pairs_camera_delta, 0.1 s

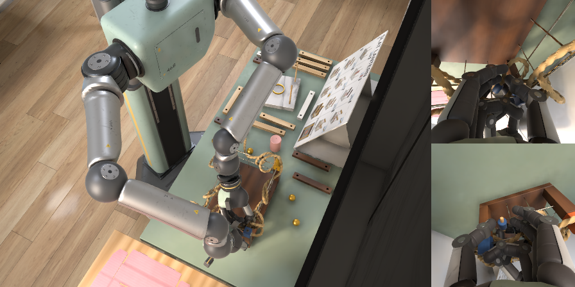R 53 282 1419, 20 10 98, -82 -53 22, 25, tips 0 -22 145, 23 24 147, 0 20 147, -23 -21 97. L 72 252 1439, 18 85 49, 93 1 -36, 3, tips 0 12 146, 23 -1 142, 0 -10 146, -23 22 97. Base. Camera 1442, -6 -52 -85

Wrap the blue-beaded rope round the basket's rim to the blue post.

R: position x=+1 y=-1 z=+0 rotation rx=+0.0 ry=+0.1 rz=+0.0 grip=-13 thumb thumb_x=+0 thumb_y=+6 thumb_z=+0 index index_x=+0 index_y=+0 index_z=-1 middle middle_x=+0 middle_y=-7 middle_z=+0 ring ring_x=+0 ring_y=+0 ring_z=+1 | L: position x=+0 y=+0 z=+0 rotation rx=+0.0 ry=+0.0 rz=+0.1 grip=-3 thumb thumb_x=+0 thumb_y=-2 thumb_z=-1 index index_x=+0 index_y=+0 index_z=+0 middle middle_x=+0 middle_y=+5 middle_z=-2 ring ring_x=+0 ring_y=+0 ring_z=+1 | base forward=+0 left=+0 turn_left=+0.0
